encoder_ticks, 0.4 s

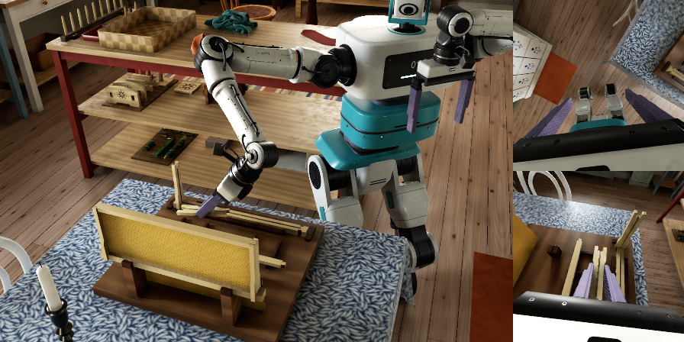R joints 10 107 -38 112 74 -92 148, 203 -630 93, -40 -50 -77, -78 63 0, 24. L joints 115 7 -80 102 -63 97 -82, 303 -35 284, 0 0 -100, 0 -100 0, 128. Torso joints 299. Base. Camera 1254 -806 909, -80 24 -55, 31 95 -3
2165,3267,1615,3326,2885,999,3735,24,3360,2130,1136,3206,1336,3148,1119,128,299,0,0,2048

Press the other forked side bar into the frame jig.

2338,3365,1546,3400,3112,1165,3679,1,3360,2131,1136,3206,1336,3148,1120,128,299,0,0,2048
